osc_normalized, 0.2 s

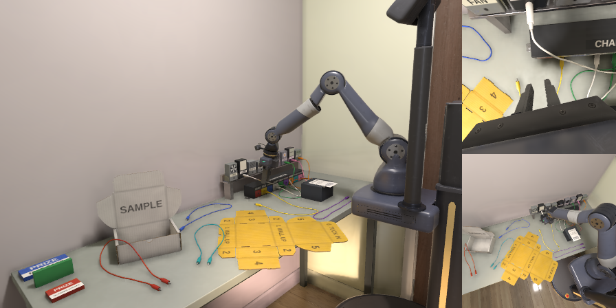R 564 205 105, 21 4 -98, 21 -98 0, 25. Base. Camera -391 1384 549, 69 -69 -20, -71 -70 -4

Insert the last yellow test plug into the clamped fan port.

[-0.091, 0.244, -0.037, -0.003, 0.008, 0.159, 0.55, 0.000, 0.000, 0.000]
